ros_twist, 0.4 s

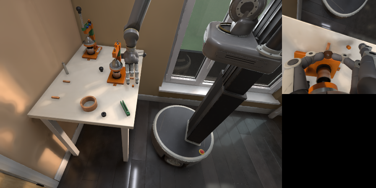R 545 70 814, -4 7 -100, -50 86 8, 21, tips 0 -26 158, 30 100 174, 0 18 160, -30 103 173. Base. Camera 254 767 1426, 18 -65 -74, -93 -35 8

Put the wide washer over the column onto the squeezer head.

twist: {linear: {x: 0.006, y: -0.002, z: 0.226}, angular: {x: 0.00, y: -0.01, z: -0.82}}
gripper: {position: 0.006}
thumb: {thumb_x: 0.000, thumb_y: 0.000, thumb_z: 0.000}
index: {index_x: 0.000, index_y: -0.009, index_z: 0.003}
middle: {middle_x: 0.000, middle_y: 0.000, middle_z: 0.000}
ring: {ring_x: 0.000, ring_y: -0.006, ring_z: 0.003}
cmd_vel: {linear: {x: 0.000, y: 0.000}, angular: {z: 0.000}}
